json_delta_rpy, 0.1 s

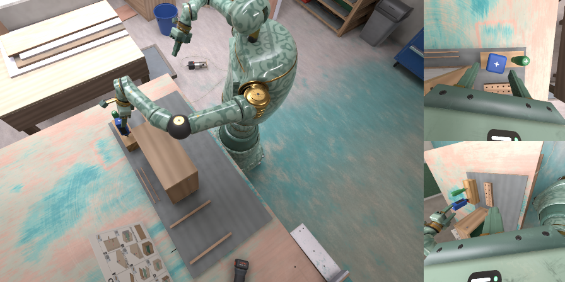R 402 -162 316, 40 41 -82, -58 -58 -57, 0. L 640 191 252, 32 11 -94, 31 -95 0, 65. Base. Camera 274 781 1183, -5 -45 -89, -100 3 4

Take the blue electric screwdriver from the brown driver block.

{"left": {"position": {"x": 1.5, "y": -0.2, "z": -4.6}}}
